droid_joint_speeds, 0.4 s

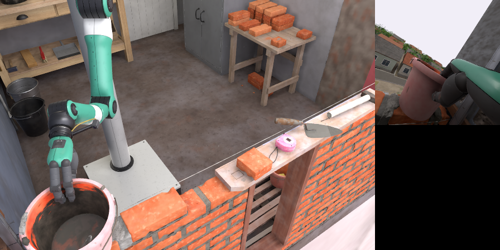R joints 36 19 112 14 -58 -10, 693 -356 201, 56 -24 -79, 72 -33 61, 7, tips 23 41 153, 30 66 153, 5 70 155. Camera 1339 -341 910, -65 38 -65, 53 85 -3

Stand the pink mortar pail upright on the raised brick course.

[-0.01, 0.04, -0.02, -0.04, -0.12, 0.01, 1.00, -0.016, -0.068, 0.028, 0.001, 0.014, 0.004, -0.001, 0.011, 0.006]
